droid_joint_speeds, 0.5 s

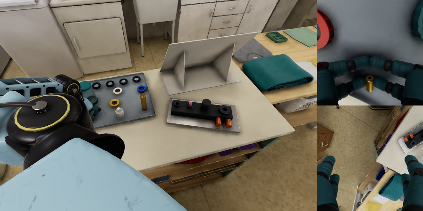R joints 138 6 -139 35 -33 110 107, 540 -178 488, 0 0 -100, 0 100 0, 112, tips 19 -66 131, 19 66 131, -19 66 131, -19 -66 131. L joints 83 131 -121 113 -101 54 -9, 137 555 -3, 0 0 -100, 99 13 0, 0, tips 18 6 108, 19 -7 108, -19 -13 108, -19 12 108. Torso joints 784. Base. Head 46 52. Camera 104 56 598, 43 44 -79, 72 -69 0

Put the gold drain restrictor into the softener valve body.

[0.00, 0.00, 0.00, 0.00, 0.00, 0.00, 0.00, 0.00, 0.000, 0.000, 0.000, 0.000, 0.000, 0.000, 0.000, 0.000, 0.000, 0.000, 0.000, 0.000, -0.05, 0.06, 0.12, 0.06, 0.04, 0.07, -0.02, 1.00, 0.000, 0.000, 0.000, 0.000, -0.003, 0.003, 0.000, 0.000, 0.000, 0.000, 0.000, 0.000, 0.000, 0.000, 0.000, 0.000, 0.00, 0.00]
